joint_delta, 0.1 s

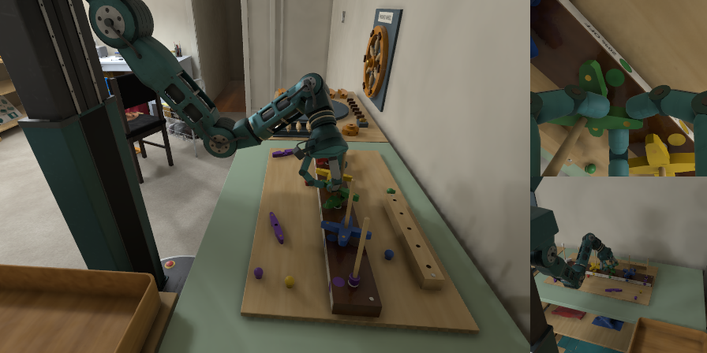R joints -2 30 96 -47 -101 -122, 560 -81 84, 12 -13 -98, -27 95 -16, 19, tips 0 -18 136, 14 8 136, -16 9 136. Torso joints 618. Base. Camera 476 -694 476, -10 85 -51, 99 11 -1

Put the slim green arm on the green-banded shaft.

R500495494502508508485t500501499i498500500m505498498 B500500500
